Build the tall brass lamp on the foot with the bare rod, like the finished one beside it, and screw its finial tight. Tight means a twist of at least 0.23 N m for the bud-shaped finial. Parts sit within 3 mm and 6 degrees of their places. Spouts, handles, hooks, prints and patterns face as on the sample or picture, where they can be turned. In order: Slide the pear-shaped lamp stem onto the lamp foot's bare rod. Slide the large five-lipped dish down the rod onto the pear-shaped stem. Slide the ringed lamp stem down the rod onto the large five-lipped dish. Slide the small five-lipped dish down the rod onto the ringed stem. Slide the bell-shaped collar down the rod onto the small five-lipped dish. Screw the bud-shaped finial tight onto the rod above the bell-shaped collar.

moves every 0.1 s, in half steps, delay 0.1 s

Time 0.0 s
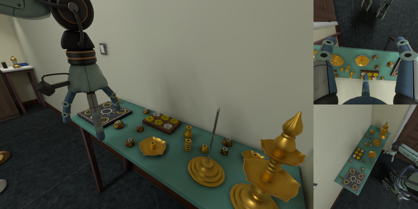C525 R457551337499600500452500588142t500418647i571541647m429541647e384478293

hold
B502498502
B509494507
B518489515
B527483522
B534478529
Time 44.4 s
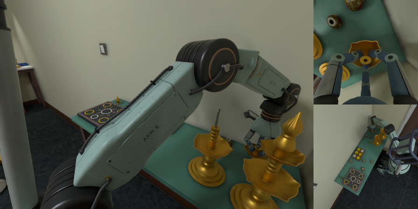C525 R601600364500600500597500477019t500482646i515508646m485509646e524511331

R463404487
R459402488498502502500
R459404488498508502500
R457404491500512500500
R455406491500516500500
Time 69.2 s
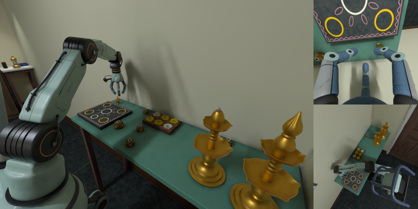C525 R427595500499600499471501596046t500469646i527516647m473515646e419519417

R474520542
R485514526
R494506511
hold
R500500500
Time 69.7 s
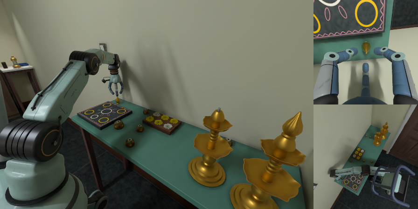C525 R422599508499600499471500596046t500469646i527516647m473515646e416528422

hold
hold
R500518500
R500536502
R500544502
R500544502
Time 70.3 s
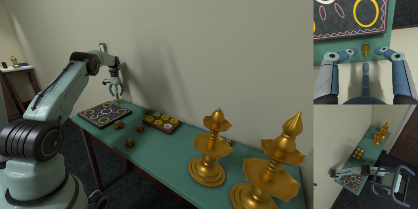C525 R422605508499600500471500596046t500469646i527516647m473515646e417529423

R500540500
R500534500
R500526500
R500522500
hold
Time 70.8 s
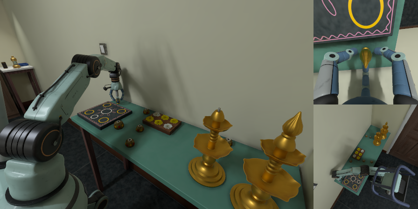C525 R422614508499600500471500596046t500469646i527516647m473515646e417532424

R500504500
hold
Rt500504500i496497500m504498500
hold
Rt500504500i495497500m504498500
Rt500504500i495498500m504498500
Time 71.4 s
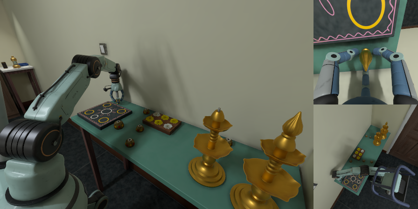C525 R422615508499600500471500596038t500473646i523513647m476514646e417532424

Rt500504500i495498500m504498500
Rt500504500i495497500m504498500
Rt500504500i498499500m504498500
Rt500499500i500500499m504497500
Rt500502499i496497498m503498499
Rt500507497i490494495m507496496
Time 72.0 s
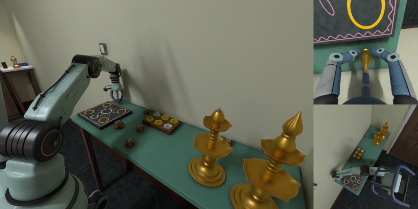C525 R422615508499600500471500596030t500476647i520512647m481511647e417532424

Rt500509497i488493495m509495495
hold
hold
Ri490494496
hold
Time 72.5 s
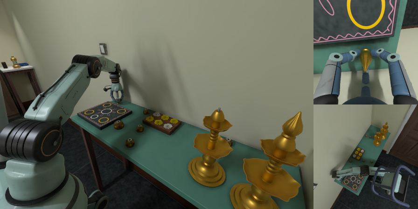C525 R422615508499600500471500596028t500478646i519511646m482511646e417532424

hold
R500488500
R502474498
R511458483
R523446464
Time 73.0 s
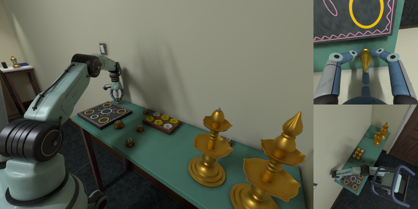C525 R422611508499600500471500596028t500478646i519511646m482511646e417531424

R538448439t500509497i489493495m510495496
R551454422500498498500t500510496i487492494m511494495
R556460415498492498500t500511495i486491493m512493494
R560462414498488500500
R560464414498486500500
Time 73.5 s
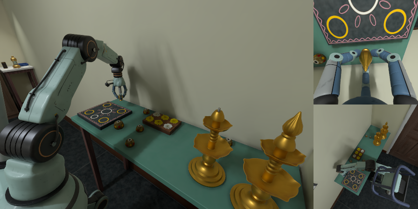C525 R434599489500600500467500594027t500478646i518511646m482511646e422511409

R560464414498484500500t500510496
R558464416498482500500
R560462416498480498500
R560464418498478498500
R560464418498478500500
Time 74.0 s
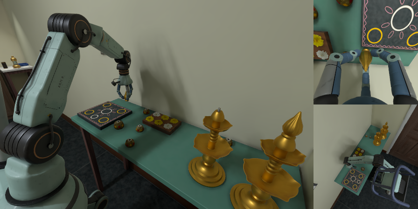C525 R452588463500600500450500586027t500478646i518511646m482511646e427493387

R562464417498478500500
R562462417498476498500
R563462419500474498500
R563462421500474498500
R567462420498474498500
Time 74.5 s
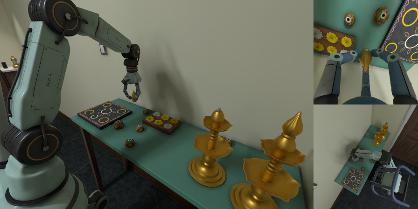C525 R468579443500600500433500574027t500478646i518511646m482511646e427487374

R565462421498476500500
R567460422498476500500
R567460422498474498500
R568460424498474498500
R570460426500476498500
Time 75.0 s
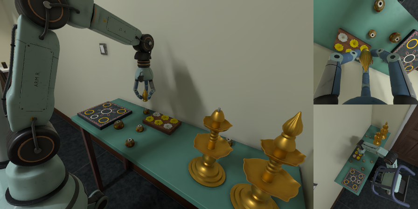C525 R488567419500600500416500554027t500478646i518511646m482511646e425483363

R571460428500478498500
R571460428498478498500
R571462430498478498500
R573462429498478498500
R575464427498480498500
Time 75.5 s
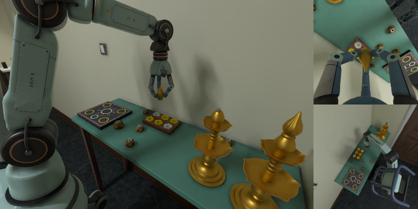C525 R507557399500600500406500535027t500478646i518511646m482511646e430483361

R573464427500482498500
R571466428500484500500
R572466424498486500500
R572470424498490498500
R572470424
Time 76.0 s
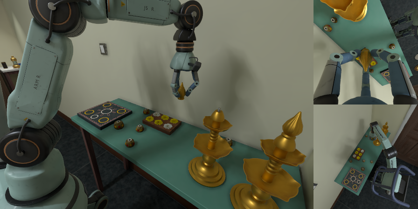C525 R527547378500600500402500521027t500478646i518511646m482511646e442487359

R569472422500498498500
R567476422
R564480425
R556486435
R542492448
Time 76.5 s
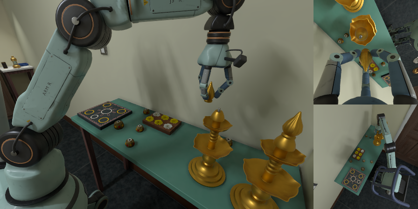C525 R545541357501600500402501520027t500478646i518511646m482511646e460496353

R527498464
R514500481
hold
hold
hold
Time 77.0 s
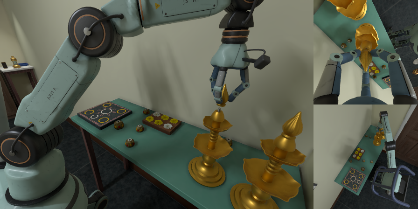C525 R549541352501600500402501520027t500478646i518511646m482511646e464499350

R500500500
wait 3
R500506500498500502500
R500512502497500505500
R500514502
R500512500
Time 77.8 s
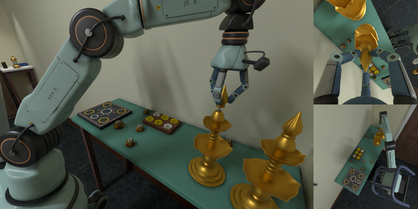C525 R549543352499600499402499520027t500478646i518511646m482511646e465500351

R498510500
R498508500
R500506500
hold
hold
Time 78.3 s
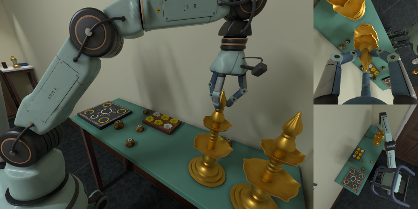C525 R549545352499600498402499520027t500478646i518511646m482511646e464499351

hold
hold
R502502500500524500500i488491494m511493495
R502502500500552500500
R500500500500574500500t501509496m510493495
R500500500502592500500i489492495m509493496
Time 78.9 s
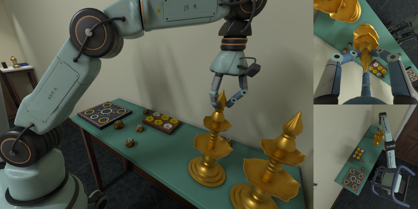C525 R549545352498600499415499553027t500478646i519511646m482511646e465500351

R500502500502600500500
R500502500500604500500i489493495m509494496
R500500500500602500500
R500500500502600500500
R500502500502600500500
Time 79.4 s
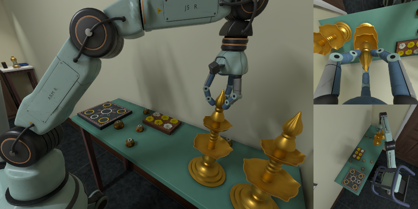C525 R549545352499600501494499600027t500478646i519511646m482511646e464500350

R500502500500602500500
R500500500500604500500
R500500502502602500500
R500502502502602500500
R500502500500602500500
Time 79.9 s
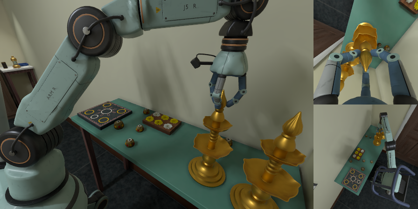C525 R549546352500600502579499561027t500478646i519510646m482511646e464499350

R500500502500602500500
R500500502502602500500
R502502502502602500500
R502502502500600500500
R502500502500602500500
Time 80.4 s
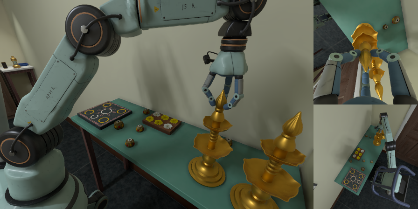C525 R549546352501600501595499469027t500478646i518510646m481510646e463498350

R500500502502602500500
R500502502502604498500
R502502502500604500500
R502500502500602500500
R502500502500602500500
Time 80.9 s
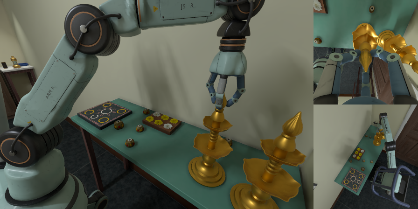C525 R549546352501600500537499407027t500478646i518510646m481511646e462498351

R502502502500602500500
R502502500500602498500
R502500500500600498500
R502500500502600500500
R502502500502602500500
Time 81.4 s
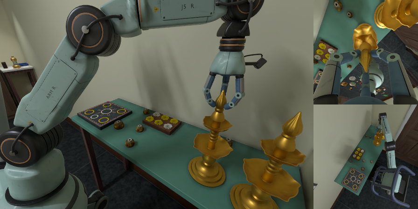C525 R549546352500600498437499423027t500478646i518511646m481511646e463499351

R502502500500598500500t500506498i492495497m507495497
R502502500500584500500t500502499i497498499m502498499
R502502500500562500500t500499500i501500500m499501500
R502498500502534500500t500497500i503501500m497502500
R500494500504506499500t500495500i504503500m496502500
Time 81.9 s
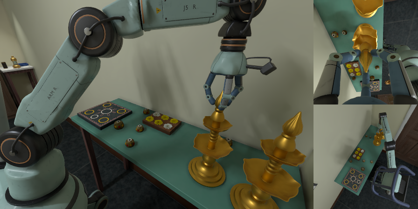C525 R549546352499600499402499478031t500477646i520512647m480513647e464499351

R500494500504476499500t500494501i507504500m494502500
R500498500500450502500i505503500
R500500500498426502500m497501500
R500500502500408500500t500499500
R498500500500400500500
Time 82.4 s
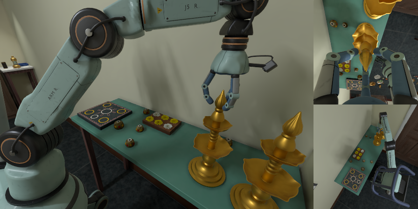C525 R549545352499600500421499439043t500471647i526515647m474515646e465500350

R500500500500398500500
R500500500500398500500
R500500500500400500500
R500498500500400500500
R500498500500400500500
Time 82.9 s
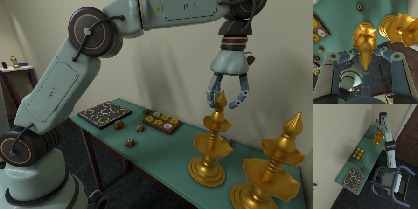C525 R549545352500600499515499401044t500471647i526515647m474515646e464499351

R500500500500398500500
R500500500498398500500
R500500500498398500500
R500500500500400500500
R500500500500398500500
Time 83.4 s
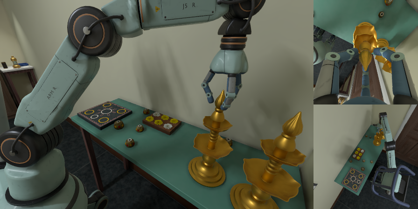C525 R549545352500600499586499448044t500471647i526515647m474515646e464499351

R500500500500398500500
R500500500498398500500
R500500500498398500500
R500500500500398500500
R500498500500396500500
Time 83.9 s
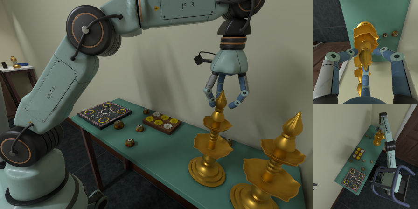C525 R549545352501600500591499541044t500471647i526515647m474515646e463498351

R500498500498396500500
R500500500498398500500
R500500500500400500500
R500500500500400500500
R500500500498398500500
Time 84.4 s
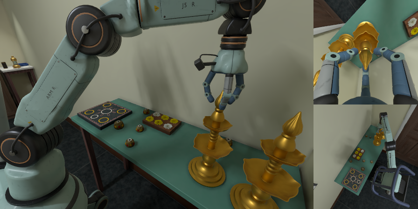C525 R549544352501600501517499598044t500471647i526515647m474515646e463498350

R500500500498398500500
R500500500498400500500
R500500500500400500500
R500500500500396500500
R500498500498402500500t500505500i495497500m504498500
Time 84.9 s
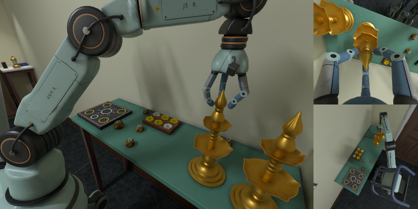C525 R549545352500600501422499562044t500471647i526515647m474515646e464499350

R500498500498418500500
R500500500500438500500t500505500m504498500
R500500500500468500500t500505500i495497500m504498500
R500500500500490500500t500505500i495497500m504498500
Rt500505500i495497500m504498500
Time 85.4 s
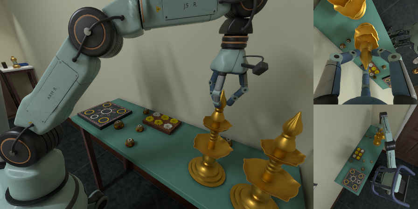C525 R549544352499600500402499520030t500478647i520512647m479512647e464499350

Rt500500499i500500499m504498500
R500502500500504500500t500504498i495497497m503498498
R500502500500524500500t500507497i491494496m507496497
R500502500500548500500t500508497i490494496m507496496
R500502500502574500500
